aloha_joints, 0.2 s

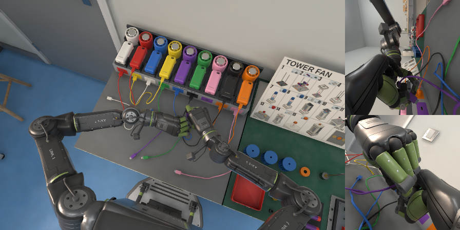R joints 64 38 -88 116 -2 -34 75, 481 40 71, 41 46 -79, 57 55 61, 5, tips 18 32 107, 18 60 108, 7 45 63, -10 41 57, -22 42 52. L joints 56 56 -74 118 -53 19 64, 433 29 98, 64 -58 -51, 47 81 -34, 7, tips 18 -31 107, 18 -62 107, 7 -44 70, -10 -41 62, -21 -39 57. Torso joints 342. Base. Camera 176 1 951, 30 10 -95, 35 -94 1
[0.971, 0.970, -1.287, 2.058, -0.916, 0.329, 1.120, 0.07, 0.018, -0.031, 0.107, 0.018, -0.062, 0.107, 0.007, -0.044, 0.070, -0.010, -0.041, 0.062, -0.021, -0.039, 0.057, 1.124, 0.668, -1.535, 2.031, -0.026, -0.590, 1.304, 0.05, 0.018, 0.032, 0.107, 0.018, 0.060, 0.108, 0.007, 0.045, 0.063, -0.010, 0.041, 0.057, -0.022, 0.042, 0.052, 0.342, 0.000, 0.000, 0.000]

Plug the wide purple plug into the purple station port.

[0.971, 0.970, -1.288, 2.058, -0.917, 0.329, 1.120, 0.11, 0.018, -0.029, 0.106, 0.017, -0.065, 0.107, 0.006, -0.044, 0.074, -0.010, -0.041, 0.064, -0.021, -0.039, 0.058, 1.124, 0.668, -1.535, 2.031, -0.026, -0.590, 1.304, 0.00, 0.019, 0.043, 0.101, 0.021, 0.047, 0.101, 0.007, 0.045, 0.063, -0.010, 0.043, 0.056, -0.022, 0.042, 0.051, 0.342, 0.000, 0.000, 0.000]
